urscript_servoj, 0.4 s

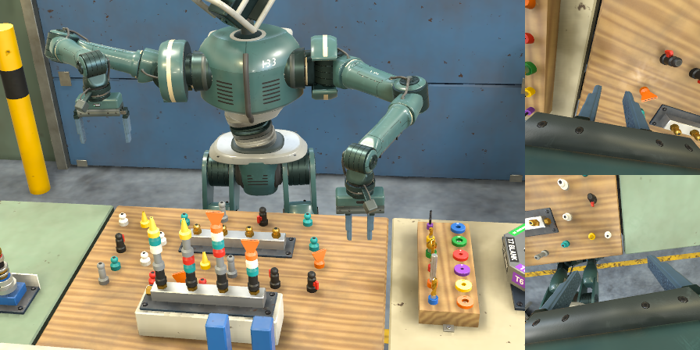R joints 5 106 15 123 -66 97 -144, 312 -365 264, 0 0 -100, 0 -100 0, 110. L joints 95 43 -101 76 -85 84 -148, 552 289 116, 0 0 -100, 0 -100 0, 36. Torso joints 440. Base. Camera 2057 207 1179, -86 -8 -51, -6 100 -6
servoj([0.0870, 1.8475, 0.2571, 2.1515, -1.1492, 1.6970, -2.5095]) # right
rq_move(0) # right
servoj([1.6601, 0.7581, -1.7544, 1.3195, -1.4761, 1.4723, -2.5916]) # left
rq_move(171) # left
set_torso([0.440])
set_base([0.000, 0.000, 0.0000])

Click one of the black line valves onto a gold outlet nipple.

servoj([0.0860, 1.8476, 0.2571, 2.1516, -1.1491, 1.6966, -2.5095]) # right
servoj([1.6473, 0.7574, -1.7574, 1.3167, -1.4846, 1.4574, -2.5923]) # left
